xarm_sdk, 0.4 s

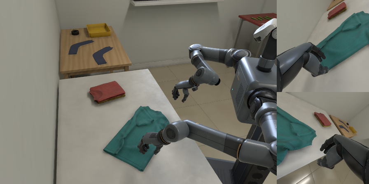R 409 -46 906, 0 -1 -100, 91 -42 0, 30, tips 17 24 123, 26 70 125, 6 70 125, -15 70 121. L 520 339 874, 1 0 -100, -94 33 -1, 28, tips 17 -25 123, 25 -69 124, 6 -69 125, -15 -69 121. Base. Camera 466 998 1671, 15 -80 -58, -98 -19 2
right.set_servo_cartesian([408.5, -45.6, 906.5, 179.8, 0.3, 65.2])
right.set_gripper_position(262)
right.move_thumb(16.9, 23.5, 123.5)
right.move_index(25.6, 69.7, 125.1)
right.move_middle(5.6, 69.7, 124.8)
right.move_ring(-14.6, 70.0, 121.0)
left.set_servo_cartesian([520.5, 338.7, 873.9, -179.3, 0.2, -109.2])
left.set_gripper_position(244)
left.move_thumb(17.1, -24.7, 123.4)
left.move_index(25.5, -68.5, 124.1)
left.move_middle(5.6, -68.9, 124.6)
left.move_ring(-14.6, -69.3, 121.2)
base.move(0.0, 0.0, 0.0)

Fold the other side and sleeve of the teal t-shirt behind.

right.set_servo_cartesian([412.1, -45.7, 904.7, 180.0, 0.4, 65.1])
right.set_gripper_position(265)
right.move_thumb(17.0, 23.6, 123.5)
right.move_index(26.0, 69.6, 125.1)
right.move_middle(5.6, 69.8, 124.9)
right.move_ring(-14.6, 70.2, 120.9)
left.set_servo_cartesian([524.2, 339.0, 871.4, -179.6, 0.1, -109.2])
left.set_gripper_position(243)
left.move_thumb(17.0, -24.4, 123.4)
left.move_index(25.4, -68.4, 124.4)
left.move_middle(5.6, -68.3, 124.8)
left.move_ring(-14.2, -68.6, 121.2)
base.move(0.6, 0.0, -0.3)
